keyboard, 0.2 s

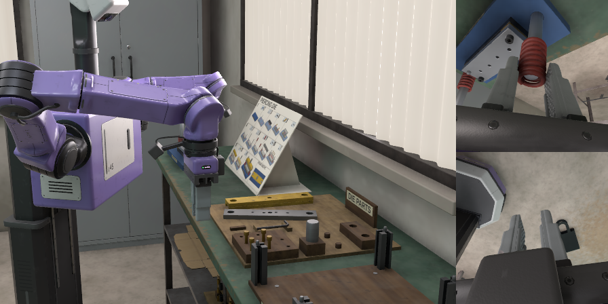R -56 416 1130, 0 100 0, 28 0 -96, 22. L -119 484 2181, -32 92 23, -58 0 -81, 33. Base. Camera 1404, 0 25 97, 100 0 0

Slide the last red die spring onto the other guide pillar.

L> f28 x32
